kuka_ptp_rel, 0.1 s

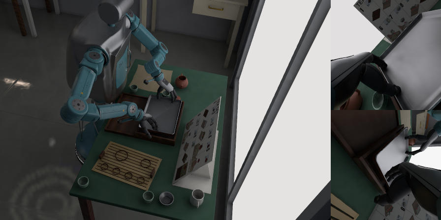R joints 86 87 -109 135 37 -32 -25, 413 -316 82, 58 -30 -76, 18 95 -25, 60, tips 16 10 125, 21 85 125, 4 84 125. L joints 55 12 -76 115 12 -101 74, 420 -23 69, 0 0 -100, -99 11 0, 73, tips 23 -5 125, 22 -93 126, 9 -93 125. Torso joints 253. Base. Camera 613 -1318 1280, -10 70 -71, 97 22 8

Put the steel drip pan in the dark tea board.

R: PTP_REL {A1 -0.92, A2 -0.41, A3 -0.34, A4 -0.36, A5 -2.72, A6 0.41, A7 2.02}
R: GRIP(45.3)
L: PTP_REL {A1 -0.51, A2 0.16, A3 -0.42, A4 -0.78, A5 -0.71, A6 1.31, A7 0.10}
L: GRIP(78.0)
